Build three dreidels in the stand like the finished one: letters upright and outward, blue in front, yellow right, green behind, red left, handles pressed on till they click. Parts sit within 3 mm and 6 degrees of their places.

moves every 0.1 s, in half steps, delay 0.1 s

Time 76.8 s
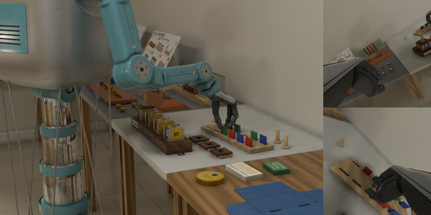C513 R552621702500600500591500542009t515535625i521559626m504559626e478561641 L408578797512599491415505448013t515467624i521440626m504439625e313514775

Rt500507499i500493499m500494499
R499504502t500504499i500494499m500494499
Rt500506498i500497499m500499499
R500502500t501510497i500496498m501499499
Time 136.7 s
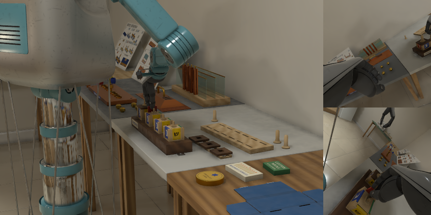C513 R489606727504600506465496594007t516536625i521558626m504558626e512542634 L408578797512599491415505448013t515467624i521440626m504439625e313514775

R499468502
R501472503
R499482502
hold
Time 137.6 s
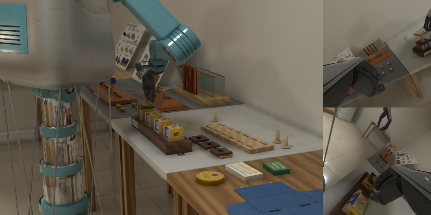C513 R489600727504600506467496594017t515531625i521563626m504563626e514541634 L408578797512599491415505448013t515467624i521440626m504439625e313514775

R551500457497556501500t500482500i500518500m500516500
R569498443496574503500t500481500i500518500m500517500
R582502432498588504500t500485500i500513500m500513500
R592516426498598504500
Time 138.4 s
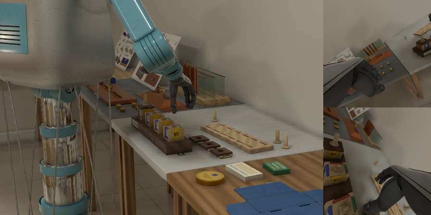C513 R518606704502600500568499574071t515503625i521589626m504590625e493544614 L408578797512599491415506448013t515467624i521440626m504439625e313513775

R549580457500554500500
R529558474500534500500
R513536488500518500500
R504518497
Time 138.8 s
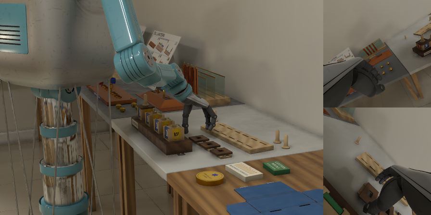C513 R529622694500600500591500540071t515503625i521589626m504590625e481552618 L408578797512599491415505448013t515467624i521440626m504439625e313514775

hold
hold
hold
R502512501t500503500i500497500m500495501
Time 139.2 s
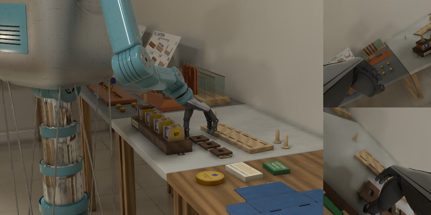C513 R530624693500600500593500538071t515503625i521589626m504590625e480553619 L408578797512599491415505448013t515467624i521440626m504439625e313514775

R502524501
R501526503t500503500i500497500m500495500
R499520502t500503500i500497500m500495500
R500510500t500503500i500496500m500495500
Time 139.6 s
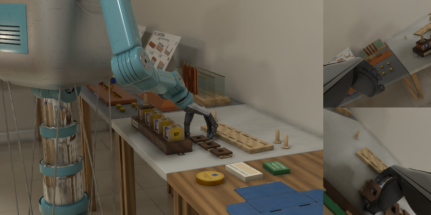C513 R530628694500600500593500538065t515506625i521586626m504585626e479554621 L408578797512599491415505448013t515467624i521440626m504439625e313514775

Rt500503500m500495500
Rt500503500i500496500m500495500
Rt500503500i500496500m500494500
Rt500504500i500496500m500495500
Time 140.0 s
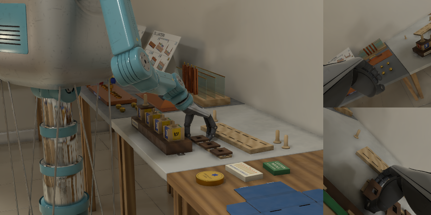C513 R530629694500600500593500538056t515509625i521582626m504579626e479554622 L408578797512599491415505448013t515467624i521440626m504439625e313514775

Rt500504500i500495500m500494500
Rt500499500i500495500m500500499
Ri500494500
Ri500494500
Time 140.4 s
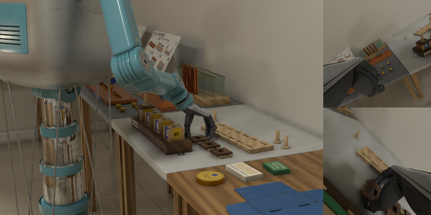C513 R530629694500600500593500538052t515509625i521577626m504576626e479554622 L408578797512599491415505448013t515467624i521440626m504439625e313514775

R500498500t500506500i500498500m500497500
R500490500t500512499i500496499m500496500
R500476500t501517498i499494498m500494499
R496452503t501515499i499492498
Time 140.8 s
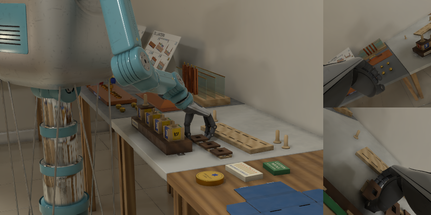C513 R530627694500600500593500538050t515510625i522575626m504575625e479554621 L408578797512599491415505448013t515467624i521440626m504439625e313514775

R489430508t501515498i499490498m500493498
R471412521500502500500
R455408535m501493499e493504505
R431424552499504502500e479520528
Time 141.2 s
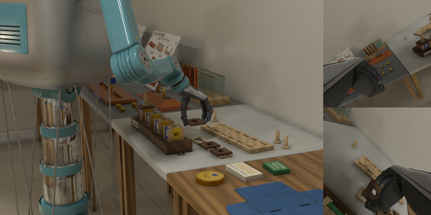C513 R526612697500600500593499537049t516511624i521575625m504575625e479552618 L408578797512599491415505448013t515467624i521440626m504439625e313514775

R413448565e462534552
R401472575500504500500e445540568
R399490579500504500500e439536575
R408500570500504500500e449526568
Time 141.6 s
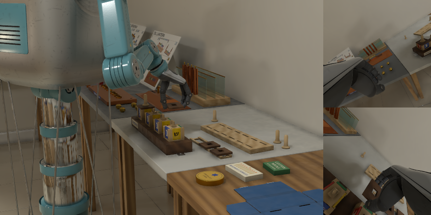C513 R507602711500600500594500535049t516511624i521575625m504575626e472558627 L408578797512599491415505448013t515467624i521440626m504439625e313514775

R423504559500504500500e479516554
R445514542e496510538
R466524527e508506524
R482528513e515502510
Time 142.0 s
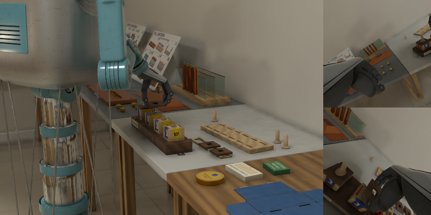C513 R493604722501600500595499532049t516511624i521575625m504575626e465562639 L408579797512599491415505448013t515467624i521440626m504439625e313514775

R494526504e518500500
R500516500e513498497
R501506498
hold
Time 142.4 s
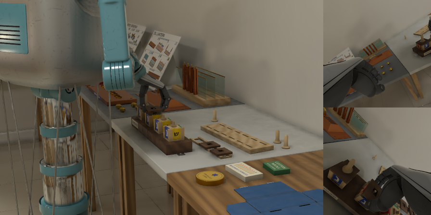C513 R491608723500600500595500533049t516511624i521575625m504575626e468562641 L408578797512599491415505448013t515467624i521440626m504439625e313514775

hold
R500500500
R502502501495500497500
R504506505488496492500
R504508505487494491500
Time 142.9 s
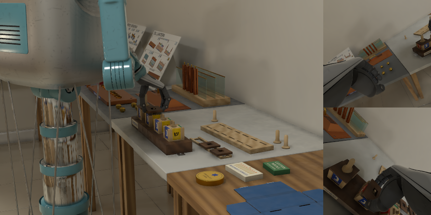C513 R492609722501600499595500533049t516511624i521575625m504575626e468562641 L408578797512599491415505448013t515467624i521440626m504439625e313514775

R503510504491496495500
R500510500496500498500
R500510500
R500508500
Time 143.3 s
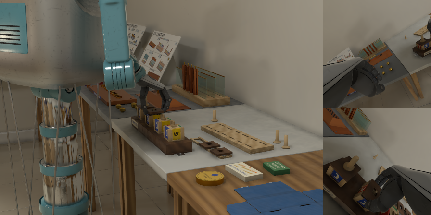C513 R492610723505600492594498535049t516510624i521575625m504574625e468563644 L408578797512599491415505448013t515467624i521440626m504439625e313514775

hold
R500502500
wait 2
Rt500513499i500493499m500495498
R500500500500502500500t500505500i500497500m500498499
Rt500499500i500501500m500501500
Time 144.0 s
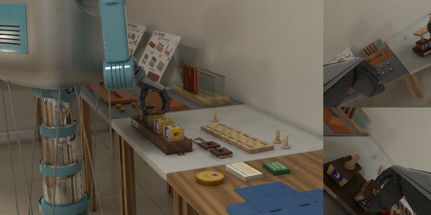C513 R492611723505600492594498535049t515510624i521574625m504574625e468563644 L408578797512599491415505448013t515467624i521440626m504439625e313514775

Rt500499500i500501500
Rt500498500i500502500m500502500
R500496500t500498500i500502500m500502500
R500482500t500496500i500505500m500505500
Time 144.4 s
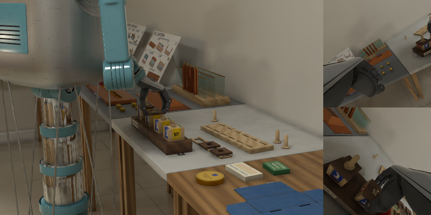C513 R492611723505600492594498534053t515508624i521576625m504576625e468563644 L408578797512599491415505448013t515467624i521440626m504439625e313514775

R501466498t500492500i500512500m500513500
R510456489t500494500i500512500
R523456476t500498500
R543472455502498501500t500502500e534488452
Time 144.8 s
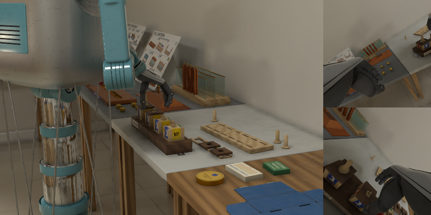C513 R494604721505600493594498534072t515501624i521588626m504588625e468563644 L408578797512599491415505448013t515467624i521440626m504439625e313514775

R562492435504498502500e546476427
R579502417505498503500e552462407
R588506406505498503500e555446398
R594508400504498505500e557432397
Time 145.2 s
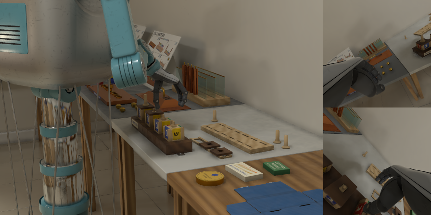C513 R507602707504600495594498535071t515503624i521590625m504589625e477558630 L408578797512599491415505448013t515467624i521440626m504439625e313513775

R597514399503498504500e554422404
R593536402504498502500e544424419
R588558408504498502500
R573576423504498502500
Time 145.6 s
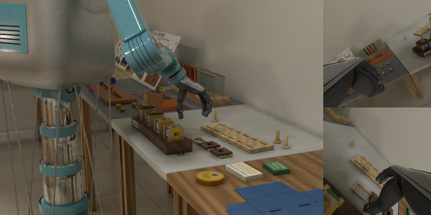C513 R527608686501600498593500537071t515503624i521590625m504589625e488543610 L408578797512599491415506448013t515467624i521440626m504439625e313513775

R555580441504498502500
R533564463
R515540483
R505520496
